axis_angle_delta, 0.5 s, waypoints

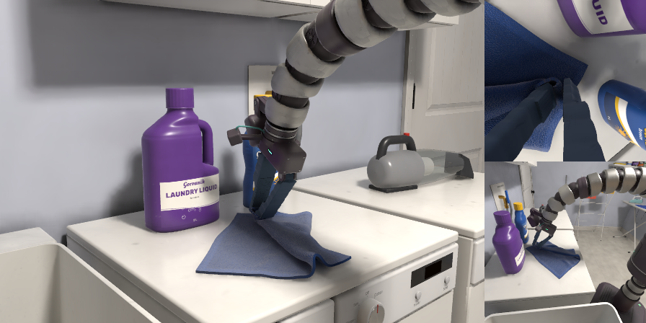R 701 483 881, 35 24 -91, 76 50 42, 16. Camera -272 417 1156, 98 10 -18, 10 -99 -1

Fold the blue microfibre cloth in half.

position: 0.0 0.1 2.8; rotation: -0.21 -0.63 0.75 0.7; gripper: 3.1
